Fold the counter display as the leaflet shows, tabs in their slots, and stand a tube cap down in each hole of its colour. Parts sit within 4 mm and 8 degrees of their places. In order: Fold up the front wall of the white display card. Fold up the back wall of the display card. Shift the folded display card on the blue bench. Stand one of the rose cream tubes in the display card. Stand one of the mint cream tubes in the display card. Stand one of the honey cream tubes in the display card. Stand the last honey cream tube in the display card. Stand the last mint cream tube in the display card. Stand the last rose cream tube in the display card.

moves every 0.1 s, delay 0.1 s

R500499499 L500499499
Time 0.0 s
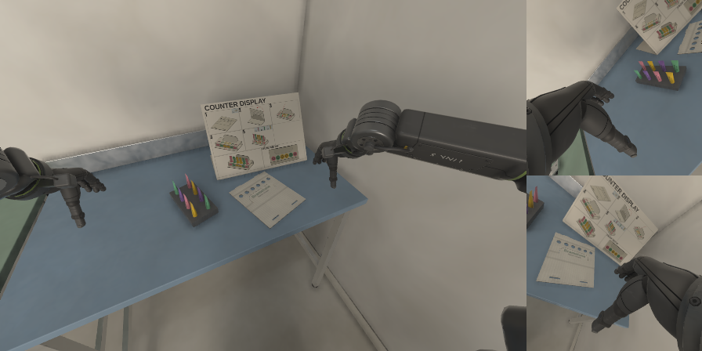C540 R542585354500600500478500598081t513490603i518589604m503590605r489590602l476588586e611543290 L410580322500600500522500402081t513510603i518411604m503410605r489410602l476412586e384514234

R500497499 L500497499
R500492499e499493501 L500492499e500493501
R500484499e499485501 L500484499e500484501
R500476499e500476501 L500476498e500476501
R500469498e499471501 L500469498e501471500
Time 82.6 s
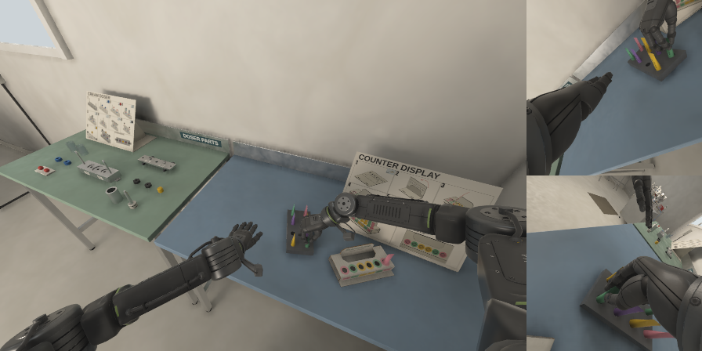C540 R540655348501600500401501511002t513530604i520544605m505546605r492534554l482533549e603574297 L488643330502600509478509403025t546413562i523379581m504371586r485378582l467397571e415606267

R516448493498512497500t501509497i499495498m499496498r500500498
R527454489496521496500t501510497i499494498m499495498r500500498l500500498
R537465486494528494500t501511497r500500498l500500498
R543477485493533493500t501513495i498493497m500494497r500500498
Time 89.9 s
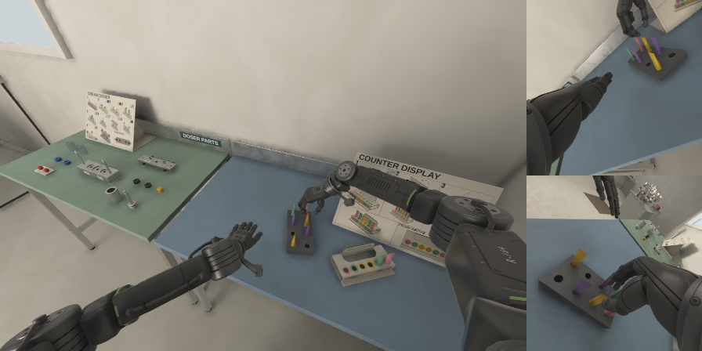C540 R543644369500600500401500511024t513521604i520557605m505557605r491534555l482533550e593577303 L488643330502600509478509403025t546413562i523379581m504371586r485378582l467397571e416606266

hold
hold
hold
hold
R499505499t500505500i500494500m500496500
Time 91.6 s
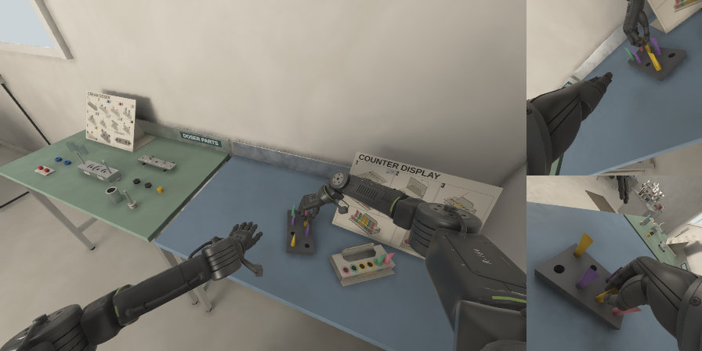C540 R543654371500600500401500511003t513529604i520544605m505547605r491534555l482533549e586583305 L488643330502600509478509403025t546413562i523379581m504371586r485378582l467397571e415606267

R512447485498512497500m499494498l501501498
R522453475496520495500r500500498l501500498
R529464466494527494500i498493497m499494497r500500498
R534477462493532493500r500500498l500500498
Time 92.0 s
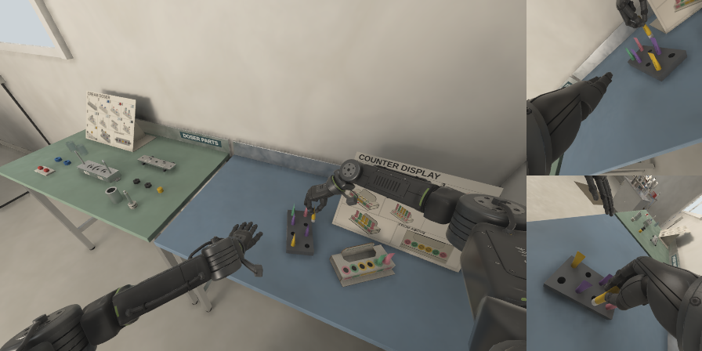C540 R548638366504600498403504525001t513531604i521544605m505546605r491534552l483533547e598573301 L488643330502600509478509403025t546413562i523379581m504371586r485378582l467397571e415606267

R536485460492534493500
R537492460493535493500r500500498l500500498
R537497460493535493500
R537502460493535493500
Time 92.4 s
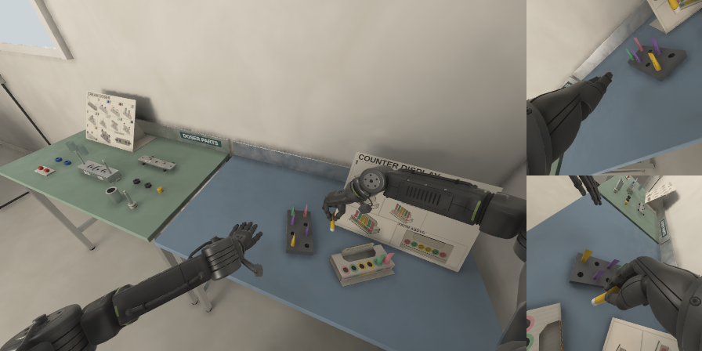C540 R560634353509599487420515558001t513531604i520543605m505546605r492534550l482533545e612565289 L488643330502600509478509403025t546413562i523379581m504371586r485378582l467397571e415606267

R537506460492535493500r500501498l500501499
R537511460492535493500
R537516461493534492500
R539522466493532493500
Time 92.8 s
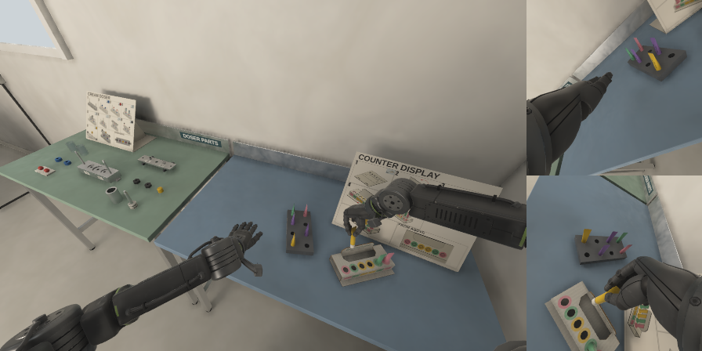C540 R572636340510596475450526583001t513531604i520543605m505546605r492534548l482534544e620561277 L488643330502600509478509403025t546413562i523379581m504371586r485378582l467397571e415606267

R539527472494528493500
R534526484496519496500
R526522495498510497500
R516513501
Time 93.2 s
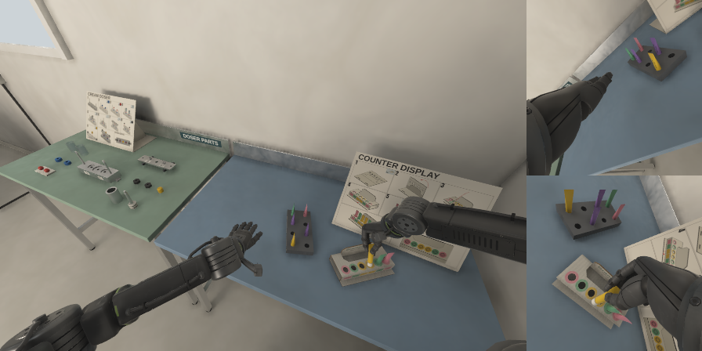C540 R584645332507594467478534592001t513531604i520543605m505546605r492534548l482534544e623559270 L488643330502600509478509403025t546413562i523379581m504371586r485378582l467397571e415606267

R509507502
hold
R500501500500500500500
R499500499
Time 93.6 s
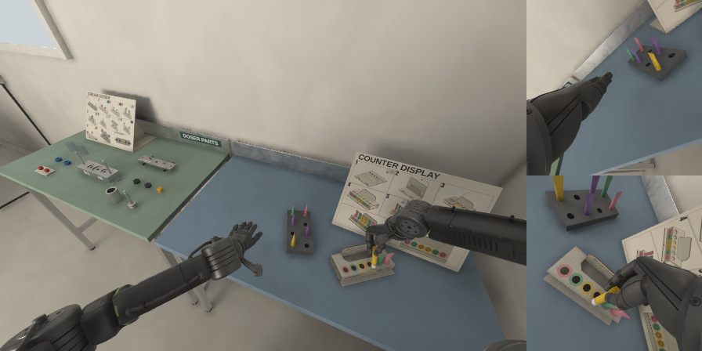C540 R588647333508594467480534592001t513531604i520543605m505546605r492534548l482534544e623560270 L488643330502600509478509403025t546413562i523379581m504371586r485378582l467397571e415606267

hold
hold
R498500501503493502500
R496501504505488504500
R496502505505488504500
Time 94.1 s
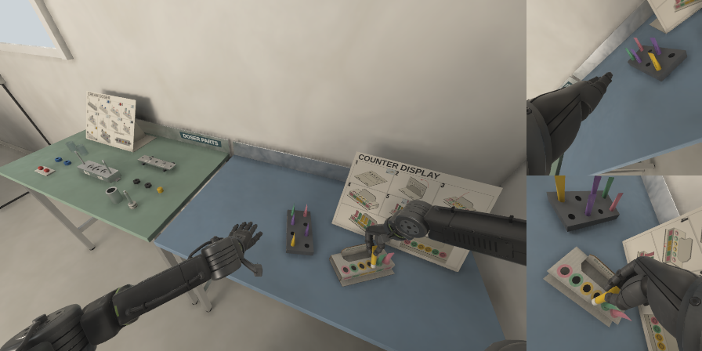C540 R588648333508594468476533591001t513531604i520543605m505546605r492534548l482534544e623560270 L488643330502600509478509403025t546413562i523379581m504371586r485378582l467397571e415606267

R496502505
R497503505
R498503504
R499503502
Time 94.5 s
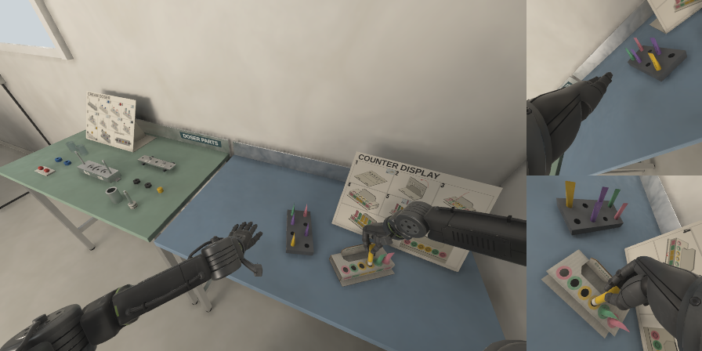C540 R586649335507596472467529590001t513531604i520543605m505546605r492534548l482534544e622561271 L488643330502600509478509403025t546413562i523379581m504371586r485378582l467397571e415606267

R500504499502500500500
R501505492508500501500
R503506485515500502500
R504507482521501504500
